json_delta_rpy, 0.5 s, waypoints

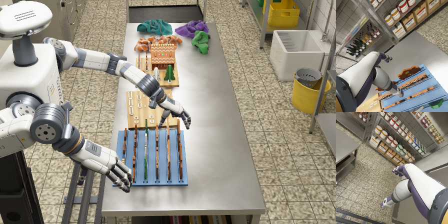R 365 -507 1430, 0 0 -100, 100 0 0, 96, tips 15 -12 123, 21 106 124, 4 106 125, -13 107 122, -28 104 102. L 561 140 1101, 0 0 -100, -100 -1 0, 96, tips 15 12 123, 23 -106 124, 6 -106 125, -10 -40 66, -21 -39 60. Base. Camera 511 -1254 2189, 1 81 -59, 100 -1 1

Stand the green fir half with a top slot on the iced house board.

{"right": {"position": {"x": 0.2, "y": -0.3, "z": -0.1}}, "left": {"position": {"x": -9.0, "y": 15.0, "z": -14.1}, "rotation": {"roll": 0.1, "pitch": 0.0, "yaw": 0.0}, "grip": 0.84, "thumb": {"thumb_x": 0.0, "thumb_y": -12.0, "thumb_z": 1.0}, "index": {"index_x": 0.0, "index_y": 15.0, "index_z": 1.0}, "middle": {"middle_x": 0.0, "middle_y": 12.0, "middle_z": 0.0}, "ring": {"ring_x": -0.2, "ring_y": 0.1, "ring_z": 0.6}, "little": {"little_x": 0.4, "little_y": 0.0, "little_z": 0.2}}}
